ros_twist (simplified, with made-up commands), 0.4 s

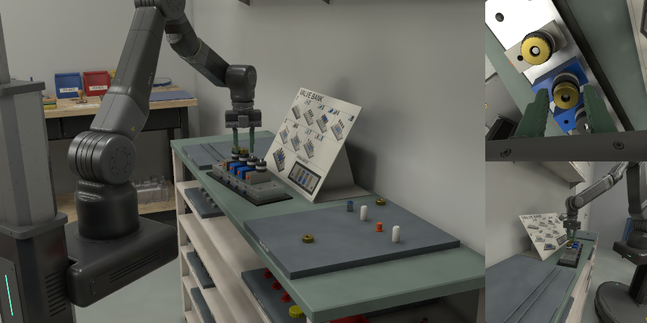R 598 -10 113, 0 1 -100, 62 -79 0, 36. Base. Camera -715 -1007 548, 76 58 -28, 60 -80 -3

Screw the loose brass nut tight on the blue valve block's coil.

twist: {linear: {x: 0.000, y: 0.001, z: 0.001}, angular: {x: -0.02, y: 0.00, z: 2.08}}
gripper: {position: 0.036}
cmd_vel: {linear: {x: 0.000, y: 0.000}, angular: {z: 0.000}}
